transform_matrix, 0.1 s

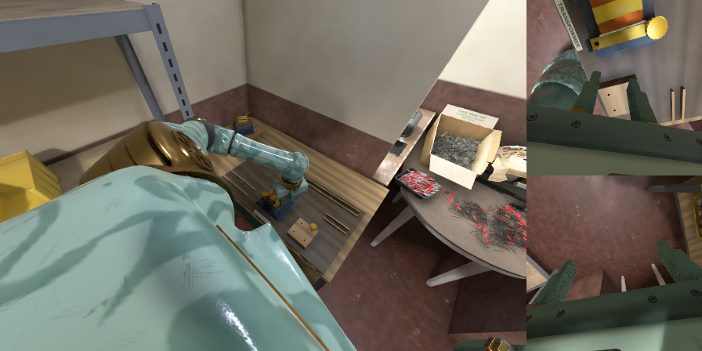R 371 -187 1086, 0 -1 -100, 0 100 -1, 110. L 344 362 951, 0 1 -100, 97 -24 0, 37. Base. Head 60 48. Camera 63 68 1547, 34 58 -74, 86 -51 0
right matrix: -1.000 -0.001 0.003 0.371 -0.001 1.000 -0.006 -0.187 -0.003 -0.006 -1.000 1.086; gripper: 0.110
left matrix: 0.242 0.970 0.003 0.344 0.970 -0.242 0.007 0.362 0.008 0.001 -1.000 0.951; gripper: 0.037
base: 0.000 0.000 0.000
head: 1.039 0.835

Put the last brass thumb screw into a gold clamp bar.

right matrix: -1.000 -0.001 0.003 0.371 -0.001 1.000 -0.005 -0.187 -0.003 -0.005 -1.000 1.086
left matrix: -0.191 0.982 0.007 0.361 0.982 0.191 0.005 0.321 0.003 0.008 -1.000 0.952
head: 1.038 0.835
